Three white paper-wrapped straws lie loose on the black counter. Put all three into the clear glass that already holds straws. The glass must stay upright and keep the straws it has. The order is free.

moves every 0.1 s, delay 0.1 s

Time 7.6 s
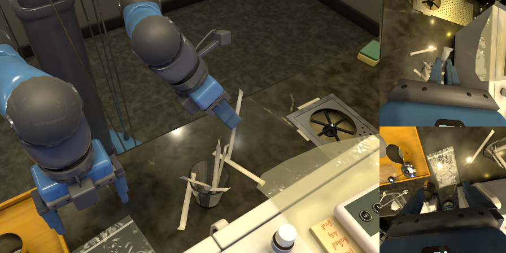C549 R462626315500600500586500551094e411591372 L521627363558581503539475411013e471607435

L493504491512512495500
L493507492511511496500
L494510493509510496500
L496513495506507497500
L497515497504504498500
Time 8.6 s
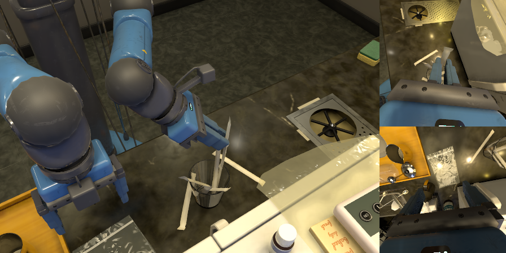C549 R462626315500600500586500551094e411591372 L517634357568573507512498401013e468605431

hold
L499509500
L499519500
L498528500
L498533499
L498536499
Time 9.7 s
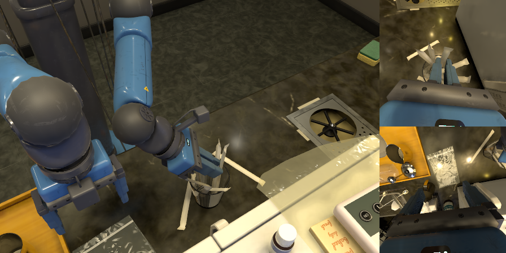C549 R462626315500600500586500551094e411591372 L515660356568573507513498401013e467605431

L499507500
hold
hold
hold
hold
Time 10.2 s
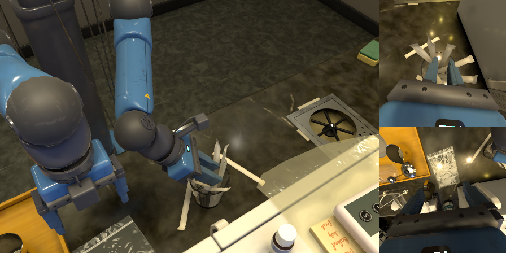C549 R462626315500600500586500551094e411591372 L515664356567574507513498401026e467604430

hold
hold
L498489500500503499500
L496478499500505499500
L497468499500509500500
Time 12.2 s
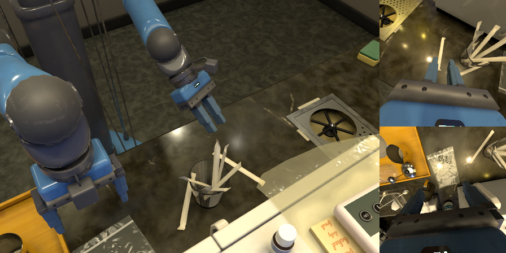C549 R461626315500600500586500551094e411591372 L517664389554572456437500422026e457615489

L505528498
L504519498
L502509499
hold
L500499500
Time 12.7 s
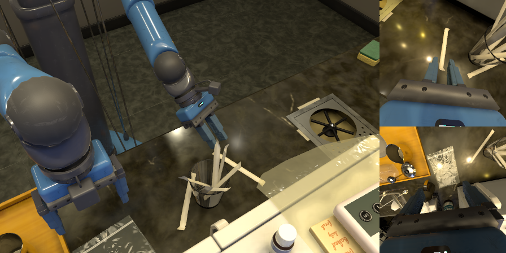C549 R462626315500600500586500551094e411591372 L520678389554572456437500422026e458616486

hold
L500501499
L502510497
L505518495
L505519495
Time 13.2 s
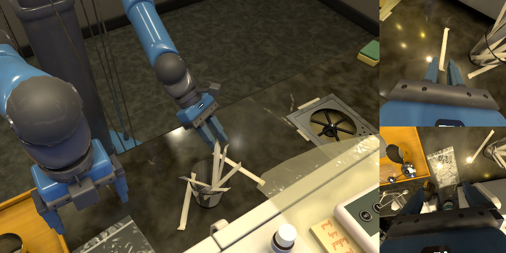C549 R462626315500600500586500551094e411591372 L520679388554572456437500422026e458616485

L504517496500500500497
L503512498
L502507499
L501503499500500500497
hold
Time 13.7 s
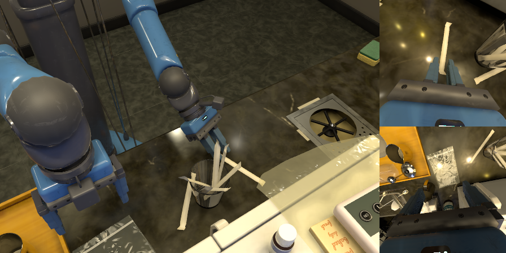C549 R462626315500600500586500551094e411591372 L522688386554572456437500422023e460616480

L500500500500500500497
hold
L500500500500500500497
hold
L499500501500500500497
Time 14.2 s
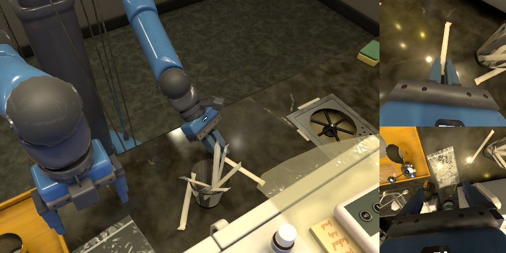C549 R462626315500600500586500551094e411591372 L522688386554572456437500422014e460616480

hold
L500500500
hold
hold
L498490501499497503500
L496478502497494506500
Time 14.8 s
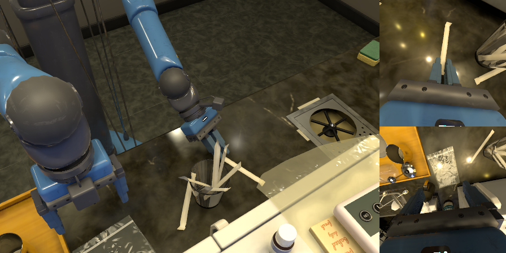C549 R462626315500600500586500551094e411591372 L522687386554572456437500422013e460616480

L495468502495491508500
L494463502495489509500
L492459501494488510500
L491457499494487511500
L490457497494487512500
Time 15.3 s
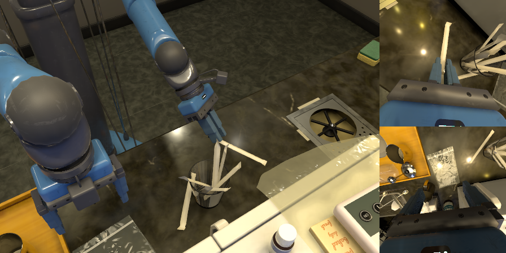C549 R462626315500600500586500551094e411591372 L518668387550577459455482412013e459616484

L490458495493487512500
L490460493493487512500
L489462492494487512500
L489463491494487511500
L489465489494487511500
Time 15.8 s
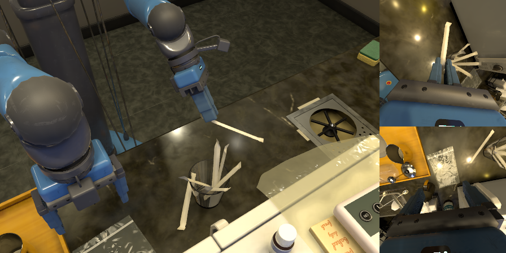C549 R462626315500600500586500551094e411591372 L512645384541582460484464408013e460616480

L489468488494487512500
L489470487493487512500
L489472486493487512500
L490474485494487512500
L490476485494487511500
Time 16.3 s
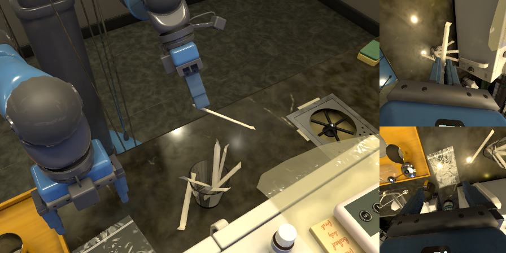C549 R462626315500600500586500551094e411591372 L506628376533585459517452414013e464616469

L490479484493487511500
L491482483493487512500
L491484483494487512500
L492487483494487512500
L492490483493488512500
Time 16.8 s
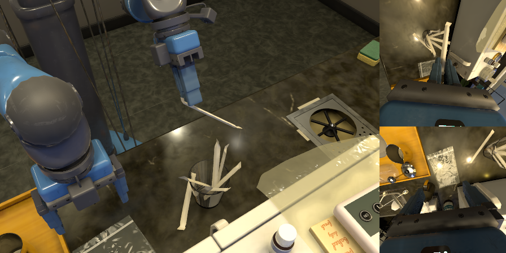C549 R462626315500600500586500551094e411591372 L501618367525586456548450428013e468614456

L494493484493488511500
L494495485493487511500
L495499486493487512500
L496501486493487512500
L497504487493487512500
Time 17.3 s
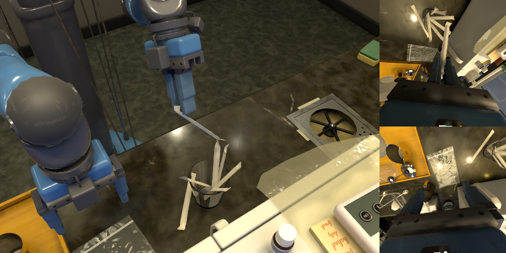C549 R462626315500600500586500551094e411591372 L498616359517585449574455450013e470613451

L498507489494487512500
L500510491494487512500
L501512492493487511500
L501513495494489510500
L502514498495490509500
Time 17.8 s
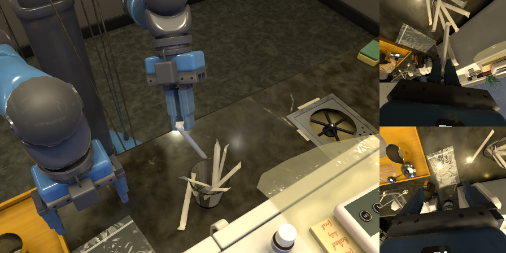C549 R462626315500600500586500551094e411591372 L498621353512581443592469476013e470613452

L503514499496492507500
L503513500497495504500
L501508501
hold
L500499500500500500500
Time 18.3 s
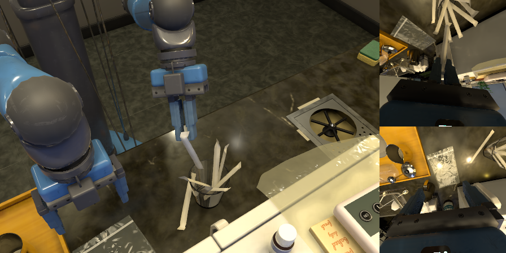C549 R462626315500600500586500551094e411591372 L499627353511579440596477487013e469614456

L500499500
hold
hold
L502509502
L505519503
L507527504
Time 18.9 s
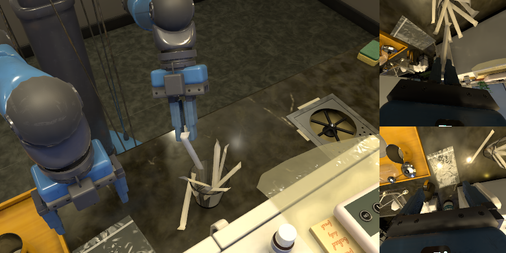C549 R462626315500600500586500551094e411591372 L499629353511579440596477487013e469615457

L508531506
L509534506
L509534506
L508530505
L506524504
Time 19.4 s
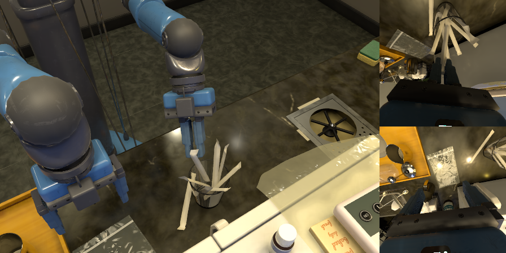C549 R462626315500600500586500551094e411591372 L504646355511579440596477487013e467616463

L505519504
L503513503500499500513
L501506501
L500501500500500500500
L500500500
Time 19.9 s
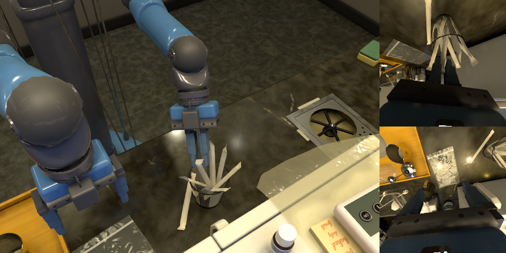C549 R462626315500600500586500551094e411591372 L506655357511579440597477488014e467616465

hold
hold
L497489503499501502500
L494480509499501504500
L489480519497501506500
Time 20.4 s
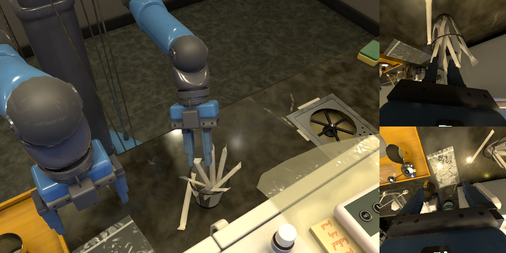C549 R462626315500600500586500551094e411591372 L506654357510579439597478487026e467616465

L485488529496502509500
L490505536496502510500
L498523535496502510500
L502539524496502508500
L503546511497501506500
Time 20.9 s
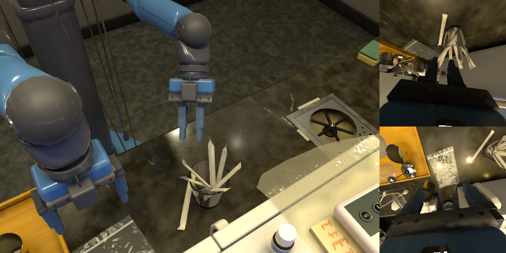C549 R461626315500600500586500551094e411591372 L501653373496575434599493485026e460617478

L502545501499501504500
L500538494499501503500
L499528493
L499519495
L499509498500500500500
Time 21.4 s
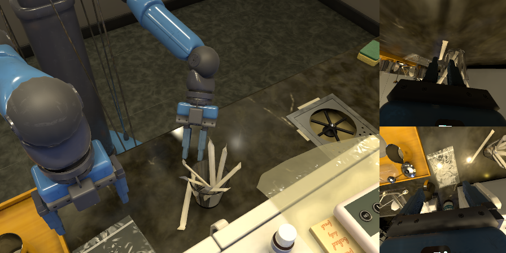C549 R462626315500600500586500551094e411591372 L502676373489572431599500483026e462617476

L499502500
hold
hold
L500510497
L499520493
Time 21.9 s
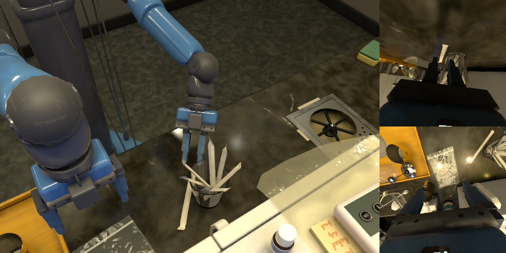C549 R462626315500600500586500551094e411591372 L501677373489572431599500483026e462617476

L499521492
L499517494500499500497
L499512496
L499508499
hold
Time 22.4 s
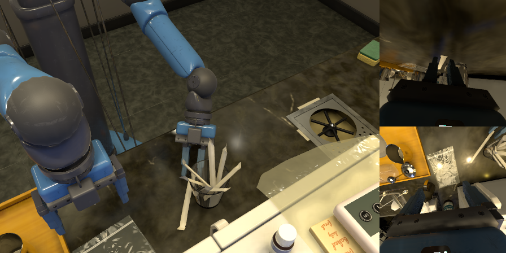C549 R462626315500600500586500551094e411591372 L501687369489572431599500484026e465616471

L500500500
L500500499500501500497
hold
L500500500500500500497
hold
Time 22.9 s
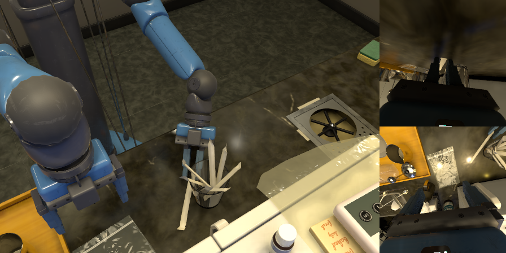C549 R462626315500600500586500551094e411591372 L501688369488572431599500483020e465616471

L500500500500500500497
hold
L500500500500500500497
hold
hold
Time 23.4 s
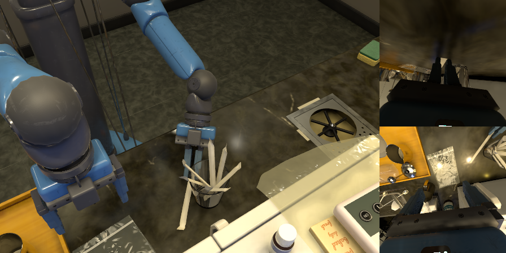C549 R462626315500600500586500551094e411591372 L501688369488572431599500483013e465616471

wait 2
L500494502502501497500
L499488505505503494500
L496484508507504492500
L493482512508505490500
L490479516509506488500
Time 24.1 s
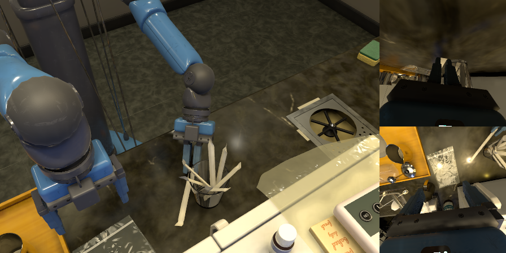C549 R462626315500600500586500551094e411591372 L500683371492577437598494480013e463617473

L487478519510506487500
L485477521510506487500
L484477521510506487500
L484476520510506487500
L485476518510506487500
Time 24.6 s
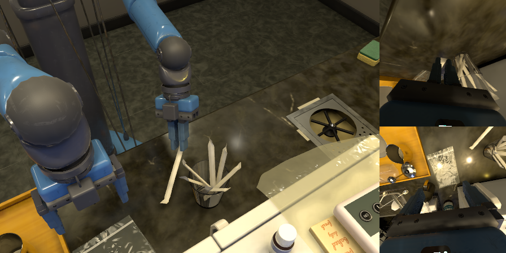C549 R462626315500600500586500551094e411591372 L493671382506588452591475466013e459616484

L486476516510506487500
L488476514510507487500
L490475512510507487500
L492475509510506487500
L496474504510506487500
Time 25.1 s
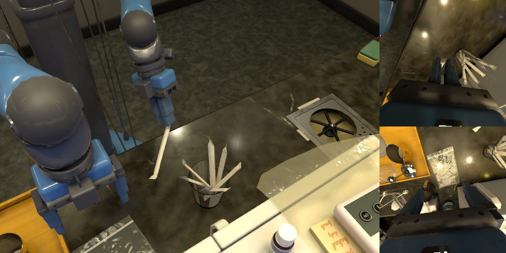C549 R462626315500600500586500551094e411591372 L486657390524591468577462450013e461616488

L499474501510506487500
L502475497511506487500
L505475494511506487500
L509475491510506487500
L511475489510506487500
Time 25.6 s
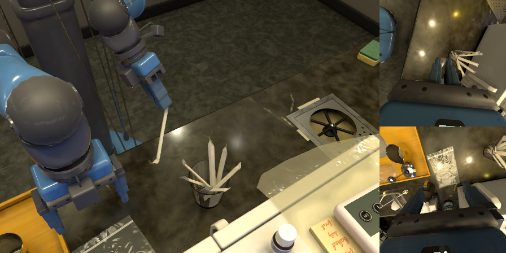C549 R462626315500600500586500551094e411591372 L486643391544588481560456433013e462617477

L513477486510506487500
L515479484510507487500
L517481483510507486500
L517483482510506486500
L517487482510506487500
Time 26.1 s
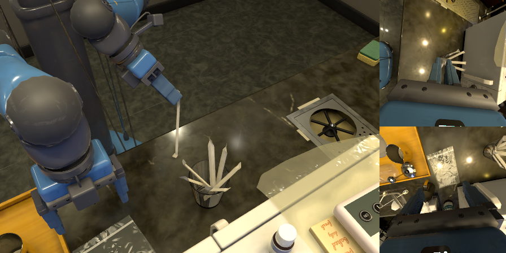C549 R462626315500600500586500551094e411591372 L495630382565575492538458417013e461615459

L516490484510506487500
L513494487508505488500
L509498490507505490500
L506501494505504492500
L503502497503503494500
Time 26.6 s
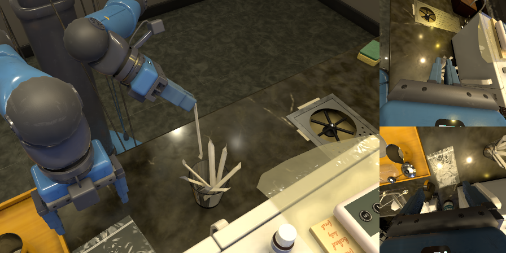C549 R462626315500600500586500551094e411591372 L502626374579562496522466408013e461614453

L501502499502502497500
hold
hold
hold
L502508498
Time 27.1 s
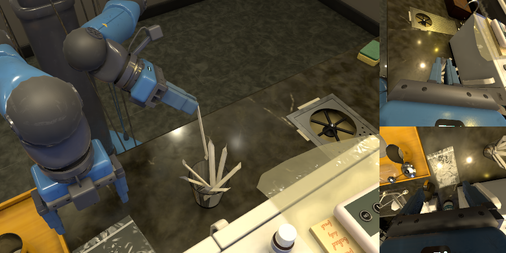C549 R462626315500600500586500551094e411591372 L502627374582557496517468407013e461614453

L504518495
L505526492500499500500
L505531490
L506534489
L506534490
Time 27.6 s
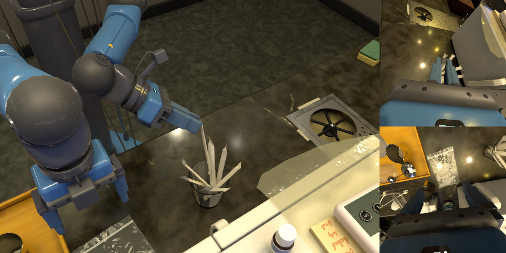C549 R462626315500600500586500551094e411591372 L505640370582557497518468407013e461613452

L505530491
L504524493
L503518495
L502513496
hold
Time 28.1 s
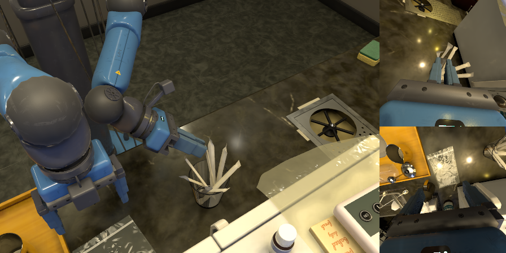C549 R462626315500600500586500551094e411591372 L507654366582557497518469407013e462612447

L500501500
hold
hold
L500500500500500500513
hold
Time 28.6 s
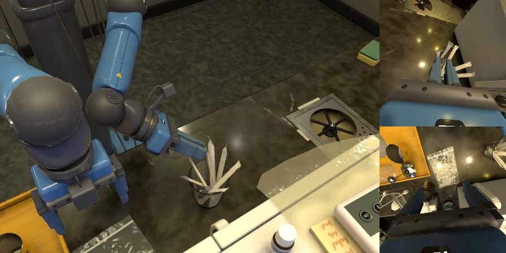C549 R462626315500600500586500551094e411591372 L508655365582557496518468407013e462612447

hold
hold
L498497502
L492490507
L485484514
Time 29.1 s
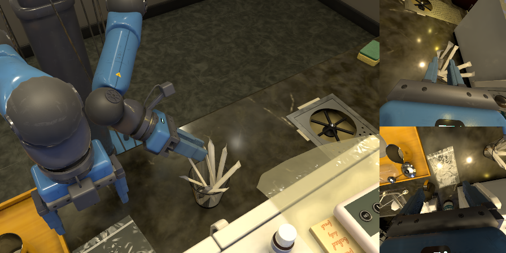C549 R462626315500600500586500551094e411591372 L507654366582557496518468407026e462612447

L480482524
L477483533500500500534
L475484539
L478484540
L484481536
